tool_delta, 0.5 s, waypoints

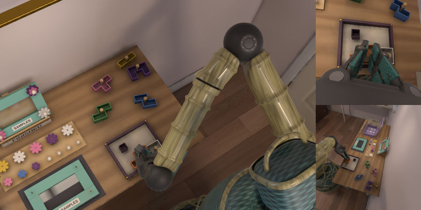R 80 1451 446, -19 81 56, 94 -1 34, 12. Camera 1532, 9 91 40, 100 -10 0

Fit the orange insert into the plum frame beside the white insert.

R492500511500500500488
